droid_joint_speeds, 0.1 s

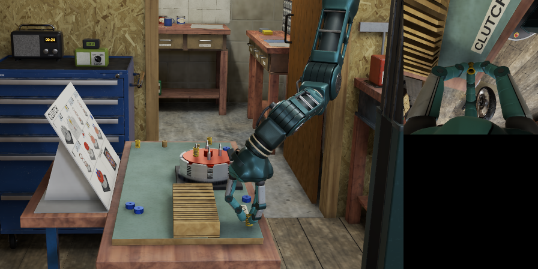R joints -64 26 63 -38 -74 -108, 345 393 47, 0 0 -100, -100 4 0, 11, tips 0 -14 152, 13 7 152, -11 7 152. Torso joints 836. Base. Camera 440 1655 597, 1 -96 -27, -100 -2 2

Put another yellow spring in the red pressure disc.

[0.10, -0.15, 0.63, 0.05, -0.43, -0.23, 1.00, 0.000, 0.000, 0.000, 0.000, 0.000, 0.000, 0.000, 0.000, 0.000, 0.000, 0.000, 0.000, 0.00]
